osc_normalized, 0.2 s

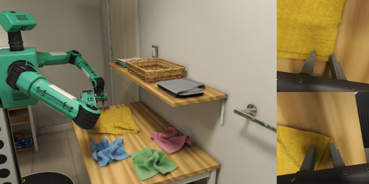R 405 -142 22, 0 -1 -100, -99 16 0, 33. L 531 137 23, 0 0 -100, -99 16 0, 33. Base. Camera 193 -1525 679, 35 89 -30, 93 -37 -2

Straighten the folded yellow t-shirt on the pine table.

[-0.005, -0.018, -0.051, 0.000, 0.000, 0.000, 0.40, -0.003, -0.006, -0.049, 0.000, 0.000, 0.000, 0.40, 0.000, 0.000, 0.000]
